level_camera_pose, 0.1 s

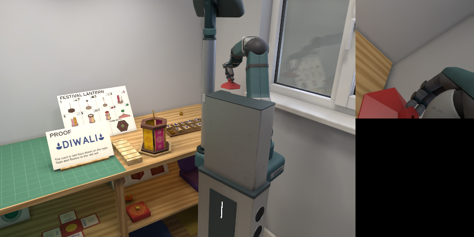R 320 411 1681, 17 97 17, -23 -12 97, 25, tips 15 26 124, 21 66 125, 4 67 125. Base. Camera 729, -1 37 93, 100 1 0
R580603670517597517477488597025t500500500i500500500m500500500 B500500500

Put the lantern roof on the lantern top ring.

R580603670518597517477488597011t501514496i500491497m500495498 B472500510
